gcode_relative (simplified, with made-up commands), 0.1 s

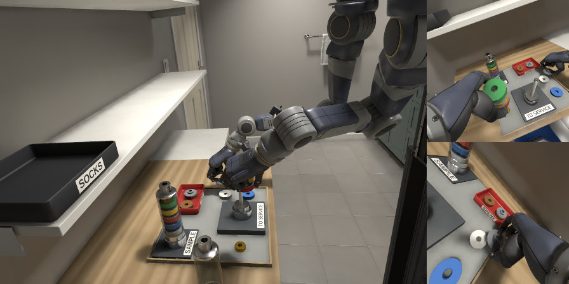R 512 -190 58, 0 0 -100, 96 27 0, 8, tips 18 30 107, 18 62 108, 6 45 63, -10 43 56, -22 42 51. L 400 103 232, 0 -38 -93, -100 0 0, 41, tips 16 -17 124, 23 -73 125, 6 -73 125, -10 -43 56, -22 -42 51. Base. Camera 346 735 632, 18 -90 -40, -98 -15 -10

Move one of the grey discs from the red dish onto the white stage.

T1 G91 G1 X-1.5 Y3.0 Z-3.0 A0.0 B0.0 C0.0 S0.0
T2 G91 G1 X0.0 Y0.0 Z0.0 A0.0 B0.0 C0.0 S25.8
